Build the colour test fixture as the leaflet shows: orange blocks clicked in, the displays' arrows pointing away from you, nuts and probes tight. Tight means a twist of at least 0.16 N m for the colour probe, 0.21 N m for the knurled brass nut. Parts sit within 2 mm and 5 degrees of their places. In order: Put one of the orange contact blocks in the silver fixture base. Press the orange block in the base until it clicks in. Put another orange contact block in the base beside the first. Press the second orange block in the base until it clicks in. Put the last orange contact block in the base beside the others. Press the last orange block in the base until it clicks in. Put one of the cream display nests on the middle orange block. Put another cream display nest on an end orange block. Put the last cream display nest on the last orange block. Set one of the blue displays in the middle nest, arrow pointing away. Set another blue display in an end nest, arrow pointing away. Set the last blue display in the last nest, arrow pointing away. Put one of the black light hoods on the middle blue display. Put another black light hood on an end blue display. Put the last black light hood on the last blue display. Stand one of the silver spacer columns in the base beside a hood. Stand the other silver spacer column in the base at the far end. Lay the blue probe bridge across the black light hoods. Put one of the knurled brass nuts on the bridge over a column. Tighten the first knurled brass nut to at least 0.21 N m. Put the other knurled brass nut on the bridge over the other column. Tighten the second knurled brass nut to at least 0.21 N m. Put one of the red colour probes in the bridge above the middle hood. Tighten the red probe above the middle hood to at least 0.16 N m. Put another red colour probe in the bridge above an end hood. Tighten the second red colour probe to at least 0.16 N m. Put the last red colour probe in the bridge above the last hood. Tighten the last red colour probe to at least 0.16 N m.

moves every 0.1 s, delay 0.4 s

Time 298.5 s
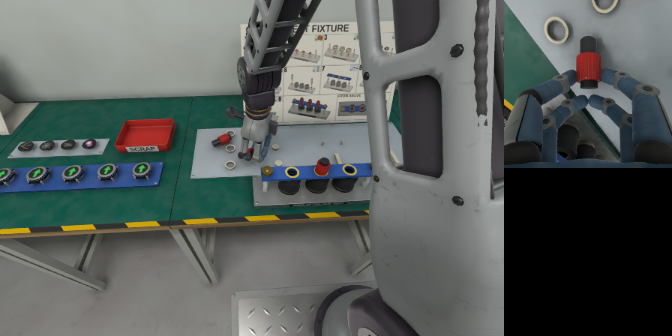C551 R507621366500600500543500590026t518481647i518522647m482507642r482493642e526482312 E496551

R513449486492490486500
R517453481491488482500
R522466476490486476500
R525481472491484469500
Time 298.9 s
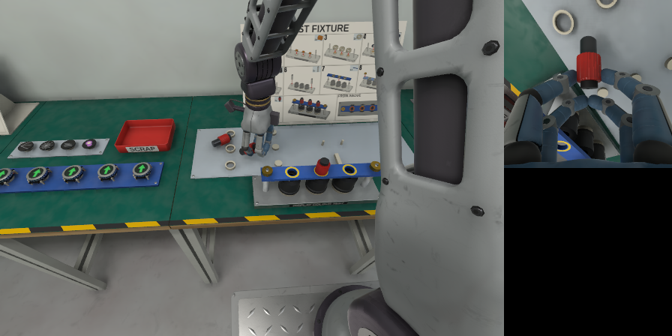C551 R509612364505600496539501592026t518481647i518522647m482507642r482493642e527478306 E496551

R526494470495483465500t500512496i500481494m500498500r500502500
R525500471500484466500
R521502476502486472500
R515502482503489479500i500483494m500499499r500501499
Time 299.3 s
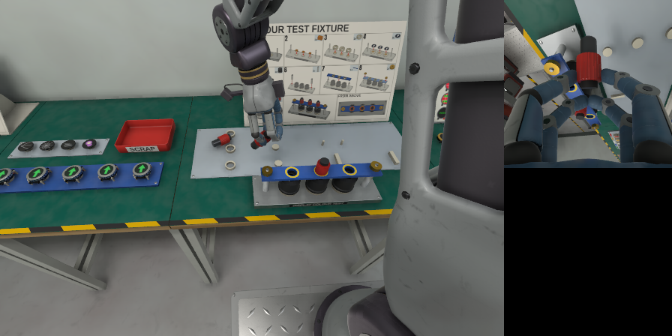C551 R517593355532594487523505597026t518481647i518522647m482507642r482493642e527473297 E496551

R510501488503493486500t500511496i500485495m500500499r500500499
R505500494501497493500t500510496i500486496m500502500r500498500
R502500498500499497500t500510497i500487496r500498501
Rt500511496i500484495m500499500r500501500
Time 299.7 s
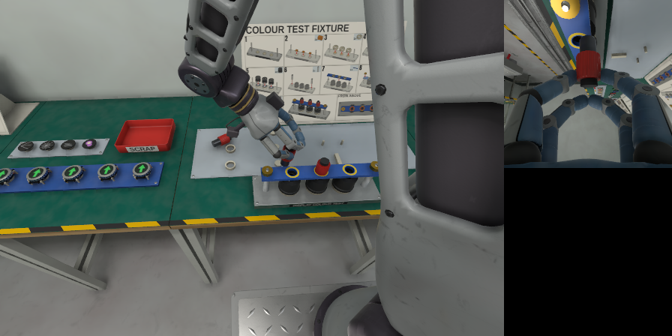C551 R530591343575566499500502600026t518481647i518522647m482507643r482493643e516476295 E496551

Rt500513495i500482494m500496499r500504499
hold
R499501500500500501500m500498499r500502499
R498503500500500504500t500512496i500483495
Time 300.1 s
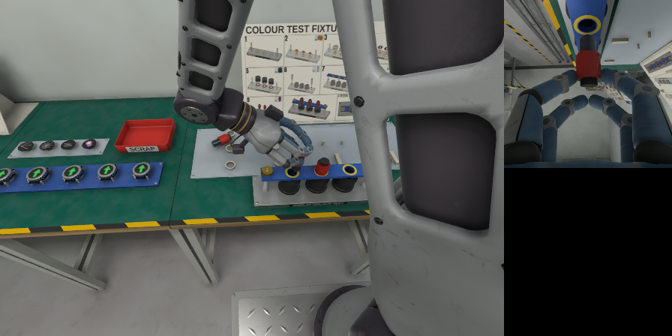C551 R532591340581558504495500600026t518481647i518522647m482508642r482492642e514476295 E496551

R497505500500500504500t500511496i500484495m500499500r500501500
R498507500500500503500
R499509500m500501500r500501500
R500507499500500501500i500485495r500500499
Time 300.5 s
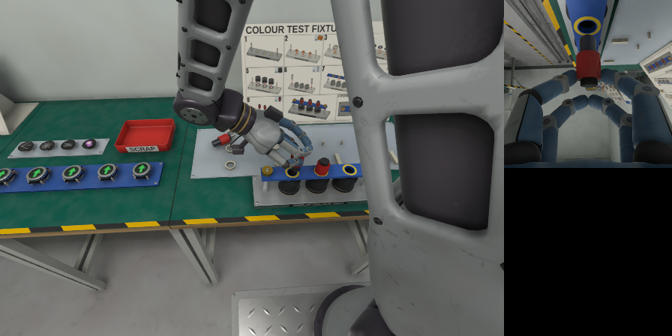C551 R531591340581559504495500600026t518481647i518522647m482507642r482493642e514476295 E496551

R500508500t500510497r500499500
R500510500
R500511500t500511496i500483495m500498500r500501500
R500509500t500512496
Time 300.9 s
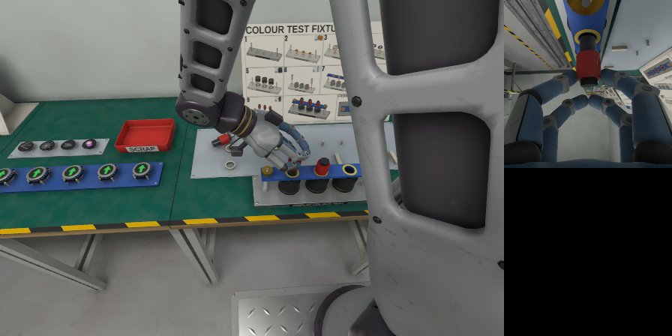C551 R531594340578562504495500600026t518481647i518522647m482508643r482493643e514477295 E496551

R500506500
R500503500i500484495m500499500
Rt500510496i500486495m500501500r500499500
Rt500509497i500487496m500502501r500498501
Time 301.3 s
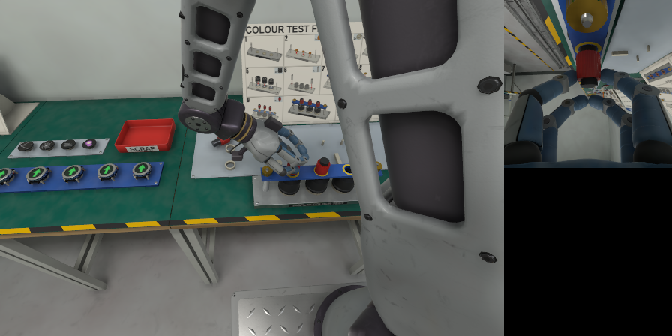C551 R531598340578562504495500600026t518480647i518522647m482508643r482492643e512479298 E496551

Rt501508497i500488496m500503501r500497501
Rt500504498i500494498m500501500r500499500
Rt500501500i500499500m500499499r500501499
Rt499500500i500501500
Rt500499500m500500499r500500499
Ri500501500m500501500r500499500
Rt500499500i500501500m500502501r500498501
